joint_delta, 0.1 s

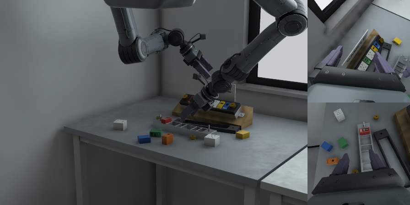R joints 57 21 -125 91 -7 -3 -135, 264 63 90, -13 69 -71, 98 18 0, 61. L joints 6 -9 25 95 -77 -60 172, 508 161 214, 46 -50 -73, -83 -54 -16, 94. Torso joints 588. Base. Camera -1069 -1120 611, 67 69 -26, 72 -70 -1

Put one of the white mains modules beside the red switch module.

R527553476546475490475500 L500500500500499499501500 B500500500
